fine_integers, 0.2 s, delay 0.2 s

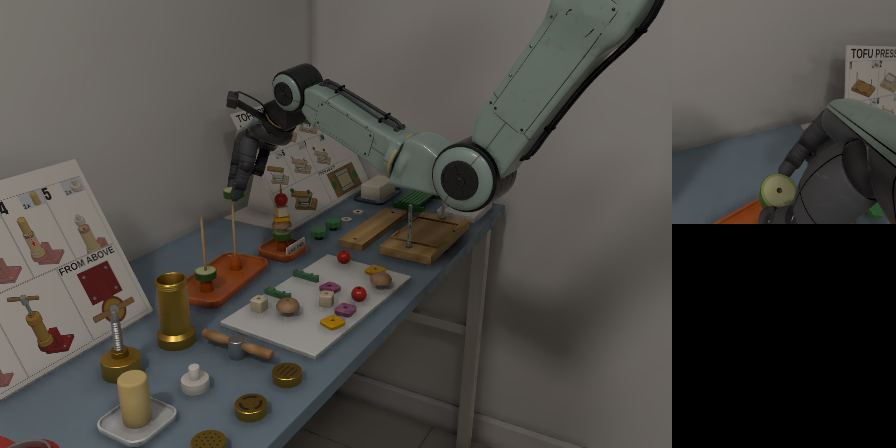R 764 -103 183, 28 25 -93, 67 -74 0, 22, tips 20 27 149, 20 83 150, 8 53 82, -13 50 72. Camera 38 876 577, 43 -83 -36, -89 -46 0
76428,-10343,18288,-27572,-10621,-5370,2206,2007,2686,14904,1974,8307,15037,816,5296,8171,-1337,5029,7199

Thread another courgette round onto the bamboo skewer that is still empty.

76900,-10224,17705,-27567,-10617,-5397,733,2019,3139,14800,1992,7844,14965,812,5280,8123,-1341,5043,7166
